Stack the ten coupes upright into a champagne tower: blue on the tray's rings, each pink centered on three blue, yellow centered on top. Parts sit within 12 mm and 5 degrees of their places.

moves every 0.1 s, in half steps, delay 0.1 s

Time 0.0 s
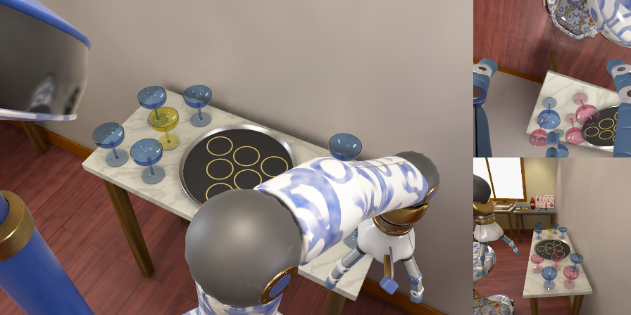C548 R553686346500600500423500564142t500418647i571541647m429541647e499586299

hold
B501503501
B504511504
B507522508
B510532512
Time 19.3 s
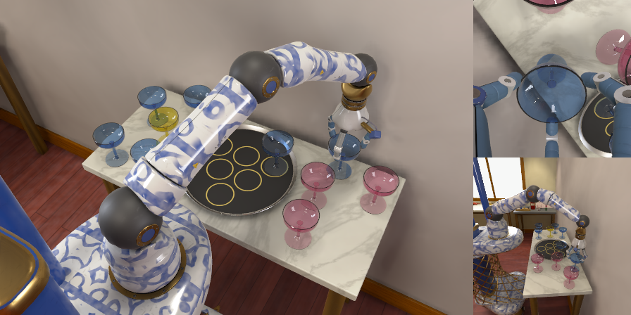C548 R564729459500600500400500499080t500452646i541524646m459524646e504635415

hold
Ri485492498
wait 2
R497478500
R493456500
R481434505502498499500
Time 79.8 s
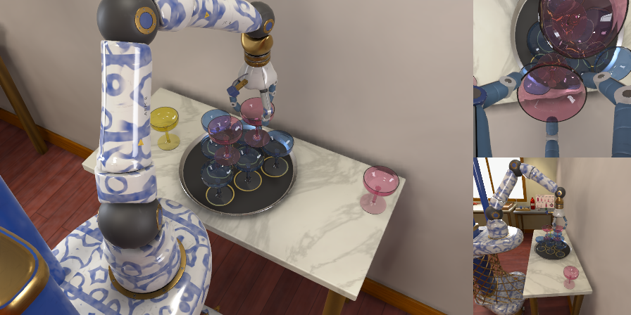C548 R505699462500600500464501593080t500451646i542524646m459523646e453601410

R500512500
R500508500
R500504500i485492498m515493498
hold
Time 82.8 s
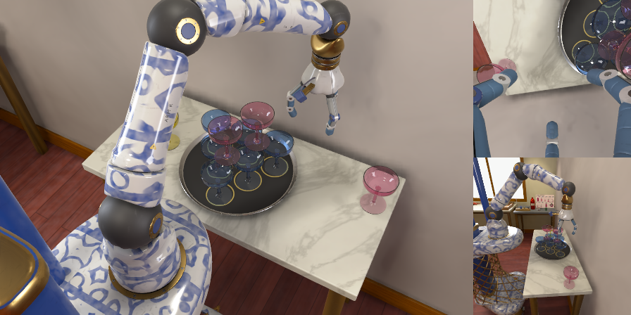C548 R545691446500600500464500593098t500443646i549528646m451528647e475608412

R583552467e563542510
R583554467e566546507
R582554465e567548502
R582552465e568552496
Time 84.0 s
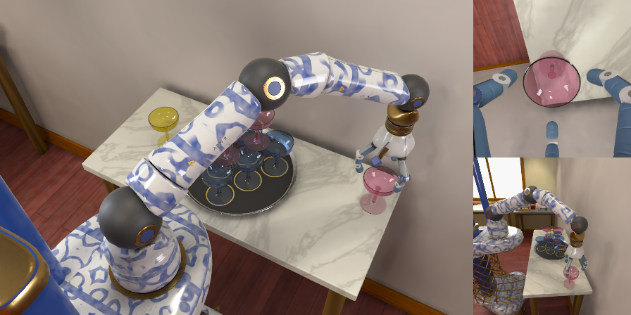C548 R583721430500600500464499593098t500443646i549528646m451528647e508635410

hold
hold
hold
R500512500
R500524497
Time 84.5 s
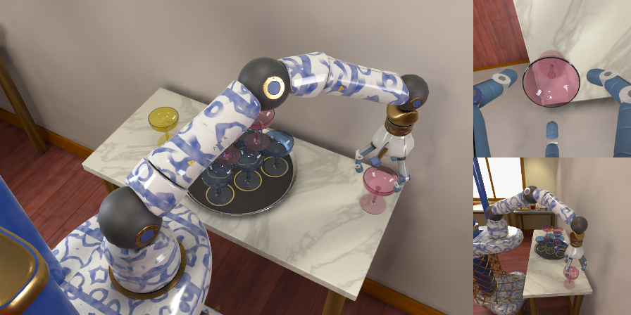C548 R583722431500600501464500593098t500443646i549528646m451528647e508636410

R500530497
R500526500
R500518500
R500512500
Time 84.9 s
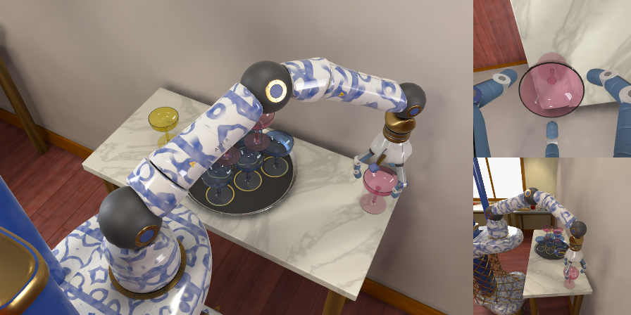C548 R583728430500600500464499593098t500443646i549528646m451528647e509638411

hold
hold
hold
Rt500506500i495498500m504497500
hold
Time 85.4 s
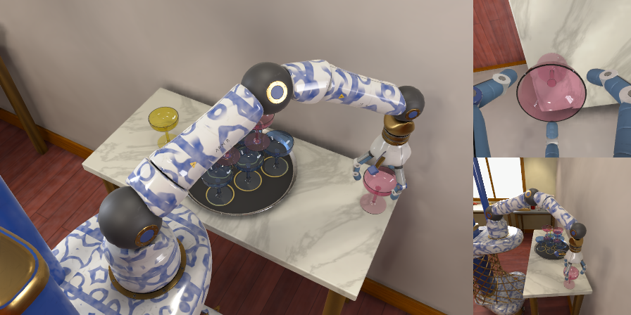C548 R583729430500600501464500593096t500444646i549528646m451528647e509638411

Ri495498500m504497500
Rt500503500i496497500m505498500
Rt500504500i496497500m505498500
Rt500499500i500499500m505498500
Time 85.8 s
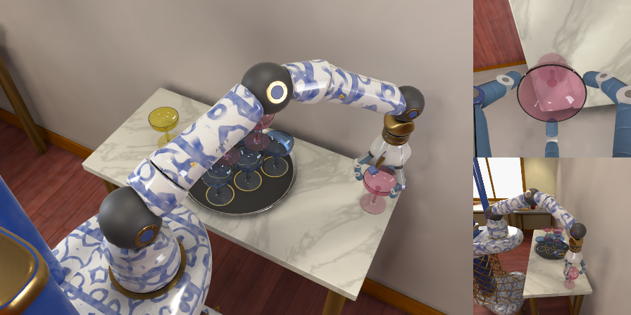C548 R583729430500600501464500593085t500449647i544526646m457525647e509638411

Rt500499500m504497500
Rt500504500i495497500m504497500
Rt500510500i488494499m510494499
Rt500514499i483491498m515492498
Rm515492497
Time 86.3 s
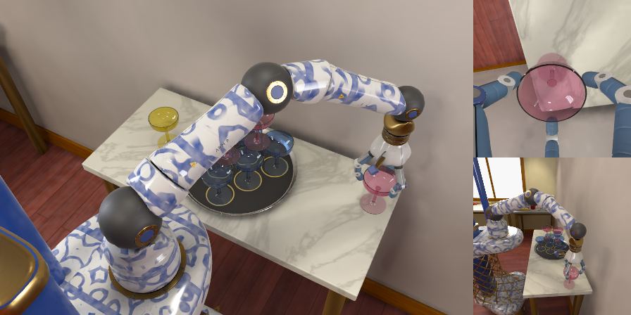C548 R583729430500600500464500593082t500450647i543525647m459524647e509638411

Rt500511498
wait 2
R497478500
R492456503
R475436510498498501500
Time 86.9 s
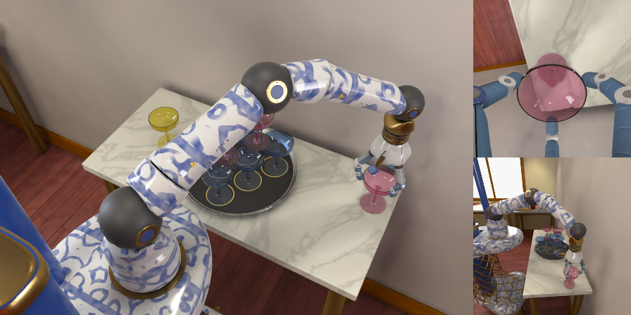C548 R582726430500600500464500593081t500451646i542525647m459524647e507636411

R456424519e453446511
R444418526500498500500e443438514
R438422528500496500500
R438424528
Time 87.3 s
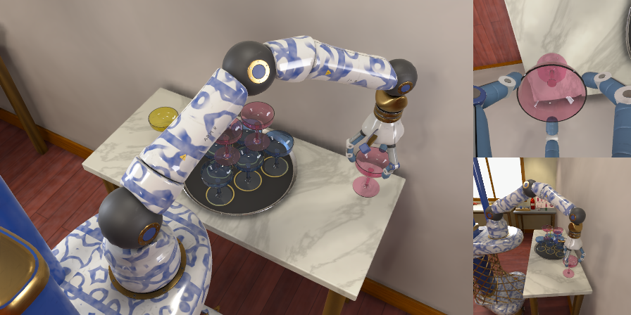C548 R572709435500600500462500593081t500451646i542525647m459524647e496622413

R436422529498496501500
R435422530
R434424528500496500500
R436424529500496500500
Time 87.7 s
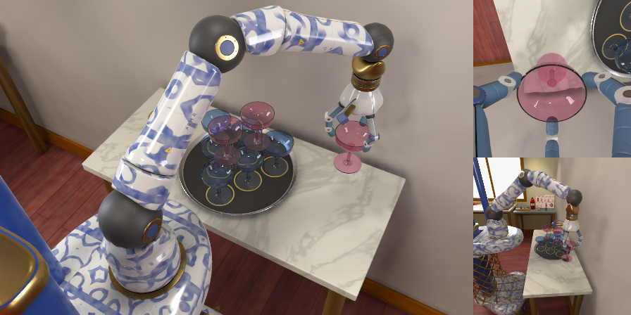C548 R558693441501600500460500592081t500451646i543525647m459524647e483611411

R436422529500496503500
R436422529500496503500
R436424529498496501500e453474488
R434428528500496500500i485490497m515493497e454478490
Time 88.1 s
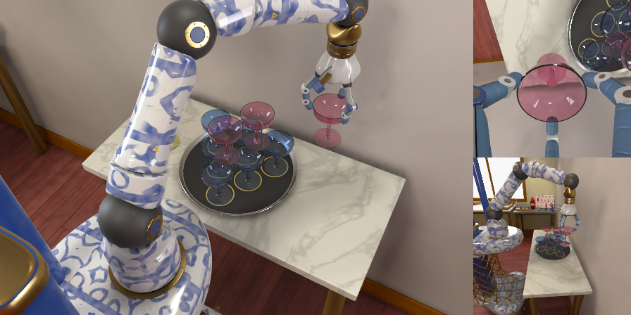C548 R546678446500600500457500590081t500451646i543525647m459524647e475604408

R429438532501496502500e458478485
R421458535500496503500
R414478539498496501500
R409492542500496500500
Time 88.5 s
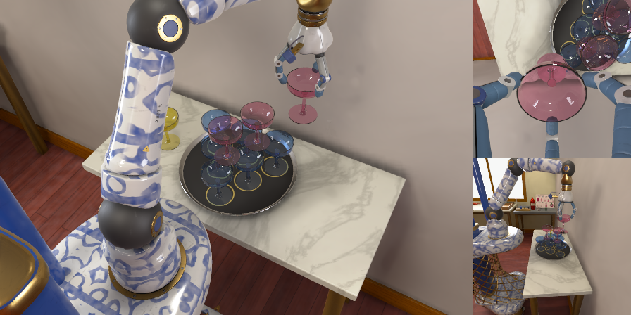C548 R527664454500600500454500589081t500450646i543525647m460524646e462598404

R406498542501496502500
R405500540500496503500
R406500542498496501500
R406500542500496500500
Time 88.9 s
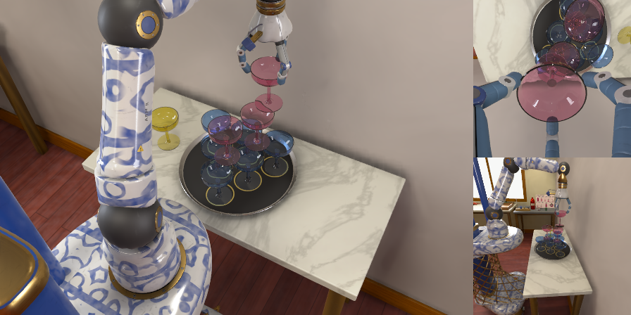C548 R507664463500600500452500588081t500450646i543525647m460524646e454595401

R412502540501496502500
R427514533501496502500e472502506
R446532524500496500500
R462558516500496500500
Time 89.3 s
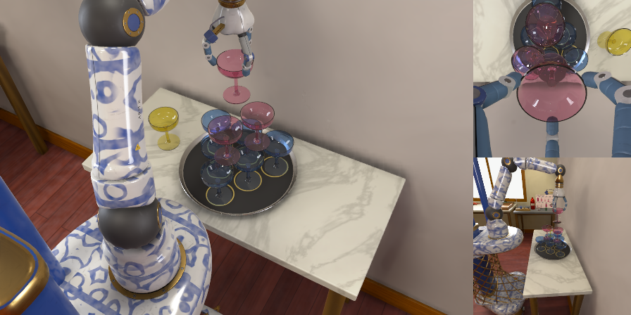C548 R489667471500600500449501586081t500450646i543525647m460524646e448595401

R479580509501496502500
R488590504501496502500
R494586502500496500500
R496568501
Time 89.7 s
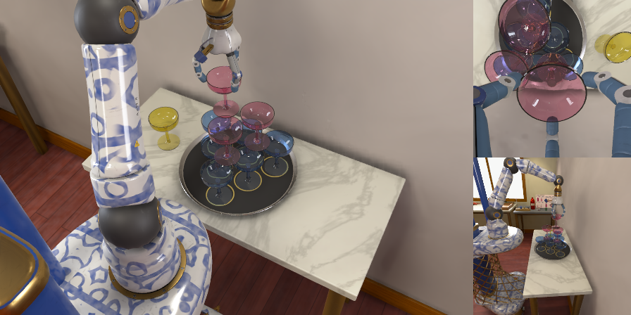C548 R484685473500600500447500585081t500450646i543524647m460524646e447598406

R498546501
R499522498
hold
hold
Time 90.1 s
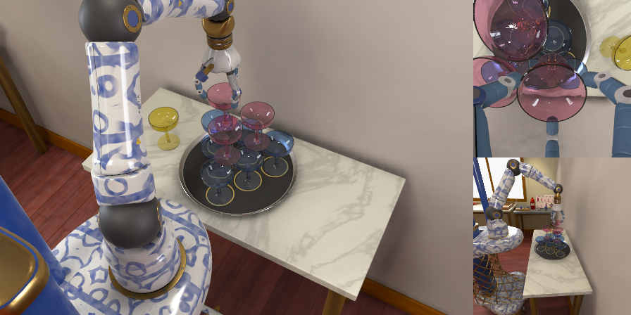C548 R483693473500600500446501584081t500450646i543524647m460524646e447599408

hold
R501510502i484492498
R501522502501498502500
R501526502
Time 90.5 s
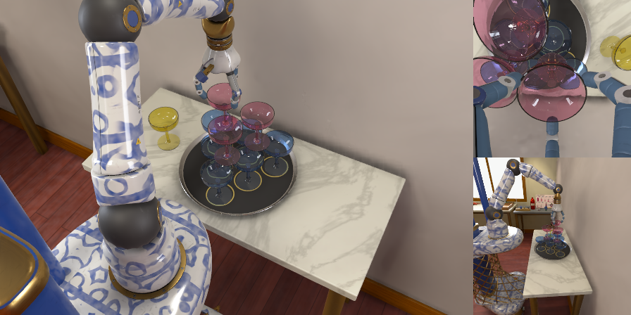C548 R483695473500600500446500584081t500451646i543525647m460524646e447600409

R503524500500500500500
R502518499
R500512500
R500506500
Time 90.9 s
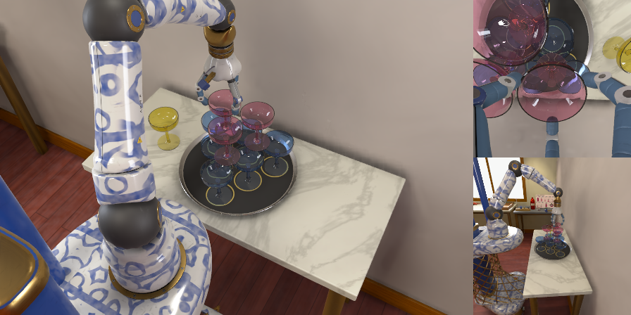C548 R484700474500600500445500584081t500451646i543525647m460524646e447601411

R500504500
hold
hold
Rt500508499i488493498m511495498
Rt500503500i496498500m504498500
